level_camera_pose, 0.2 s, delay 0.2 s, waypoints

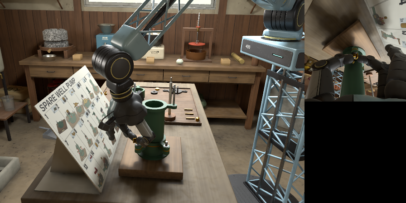R -39 412 689, 21 95 25, -74 -2 67, 7, tips 0 -16 158, 30 94 176, 0 14 160, -30 95 176. Base. Camera 1392, 1 37 93, 100 -2 0
R490603422521595525426498567007t500500500i500500500m500500500r500500500 B500500500

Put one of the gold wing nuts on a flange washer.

R491603422521594525426498568000t500506497m500492496 B499500500
